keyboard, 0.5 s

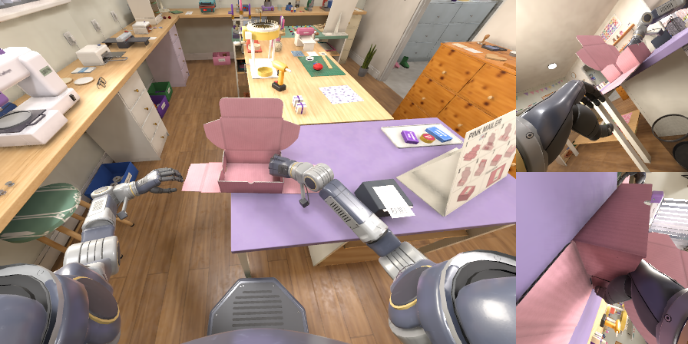R 90 551 471, 12 60 79, -99 6 10, 0, tips 14 37 124, 21 51 124, 4 50 125, -12 50 122, -27 49 109. L -343 604 413, 66 67 35, -59 75 -32, 48, tips 15 -15 124, 21 -78 125, 4 -78 125, -13 -80 122, -28 -81 109. Base. Head -2 51. Camera 1375, 0 78 62, 100 0 0

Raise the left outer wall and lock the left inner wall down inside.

L> d41 f13 w1 i2 q1 l3 x1
